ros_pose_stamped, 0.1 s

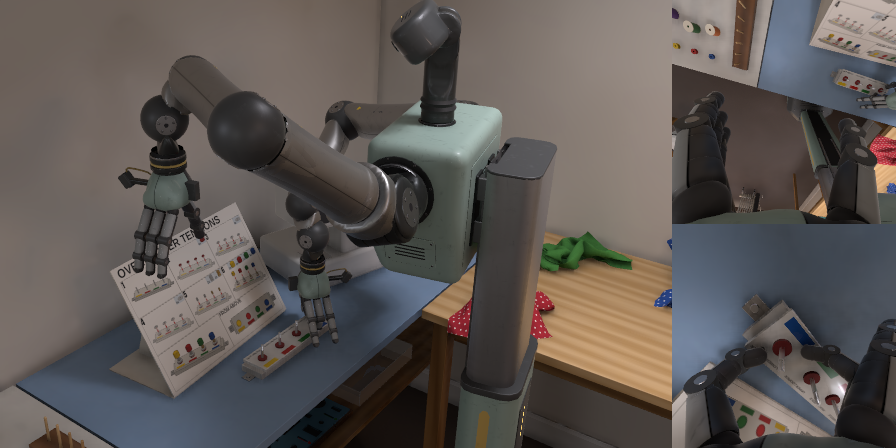R 358 -111 27, 1 1 -100, -69 72 0, 35, tips 0 -27 129, 23 101 130, 0 25 131, -23 98 133. L 410 340 428, 0 0 -100, 0 -100 0, 126, tips 0 76 145, 23 -74 147, 0 -74 147, -23 -74 147. Base. Camera -312 1330 1047, 35 -83 -43, -92 -40 2
right_pose: {position: {x: 0.3581, y: -0.1107, z: 0.0266}, orientation: {x: -0.374, y: 0.927, z: 0.002, w: 0.004}}
right_gripper: {position: 0.0350}
right_thumb: {thumb_x: 0.0000, thumb_y: -0.0273, thumb_z: 0.1290}
right_index: {index_x: 0.0230, index_y: 0.1013, index_z: 0.1304}
right_middle: {middle_x: 0.0000, middle_y: 0.0254, middle_z: 0.1307}
right_ring: {ring_x: -0.0230, ring_y: 0.0982, ring_z: 0.1332}
left_pose: {position: {x: 0.4095, y: 0.3405, z: 0.4276}, orientation: {x: 1.000, y: 0.000, z: -0.001, w: 0.000}}
left_gripper: {position: 0.1261}
left_thumb: {thumb_x: 0.0000, thumb_y: 0.0757, thumb_z: 0.1449}
left_index: {index_x: 0.0230, index_y: -0.0740, index_z: 0.1466}
left_middle: {middle_x: 0.0000, middle_y: -0.0740, middle_z: 0.1466}
left_ring: {ring_x: -0.0230, ring_y: -0.0740, ring_z: 0.1466}
base: {forward: 0.0000, left: 0.0000, turn_left: 0.000}

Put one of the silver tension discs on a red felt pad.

right_gripper: {position: 0.0356}
right_thumb: {thumb_x: 0.0000, thumb_y: -0.0280, thumb_z: 0.1293}
right_index: {index_x: 0.0230, index_y: 0.1028, index_z: 0.1290}
right_middle: {middle_x: 0.0000, middle_y: 0.0255, middle_z: 0.1306}
right_ring: {ring_x: -0.0230, ring_y: 0.1022, ring_z: 0.1292}
left_pose: {position: {x: 0.4095, y: 0.3406, z: 0.4275}, orientation: {x: 1.000, y: 0.000, z: -0.001, w: 0.000}}
base: {forward: -0.0002, left: 0.0000, turn_left: 0.000}
